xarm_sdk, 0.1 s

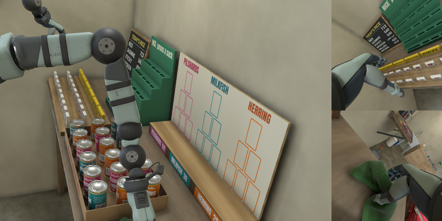R 224 -634 33, -1 -1 -100, -49 -87 1, 64, tips 13 1 105, 17 77 105, 3 77 105, -11 77 103. L 538 176 307, 0 0 -100, -100 0 0, 81, tips 13 10 103, 18 -89 104, 3 -89 105, -11 -90 102. Base. Camera -260 -990 669, 75 52 -42, 61 -79 11
right.set_servo_cartesian([224.1, -634.3, 32.6, 179.6, 0.2, -29.6])
right.set_gripper_position(675)
right.move_thumb(13.0, 0.8, 104.6)
right.move_index(17.3, 77.5, 105.3)
right.move_middle(3.4, 77.5, 105.0)
right.move_ring(-10.8, 77.1, 102.6)
left.set_servo_cartesian([538.4, 176.0, 307.2, 179.9, 0.0, -90.0])
left.set_gripper_position(850)
left.move_thumb(12.6, 10.3, 103.3)
left.move_index(17.7, -89.0, 104.3)
left.move_middle(3.4, -89.5, 105.3)
left.move_ring(-10.6, -90.1, 102.1)
base.move(0.0, 0.0, 0.0)

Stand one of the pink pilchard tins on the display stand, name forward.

right.set_servo_cartesian([224.3, -634.3, 36.6, 179.5, 0.2, -29.6])
right.set_gripper_position(672)
right.move_thumb(12.4, 1.5, 103.9)
right.move_index(17.3, 77.9, 105.0)
right.move_middle(3.3, 77.7, 104.9)
right.move_ring(-11.4, 77.0, 102.6)
left.set_servo_cartesian([538.4, 175.8, 307.2, 179.9, 0.0, -90.0])
base.move(0.1, 0.1, 0.0)
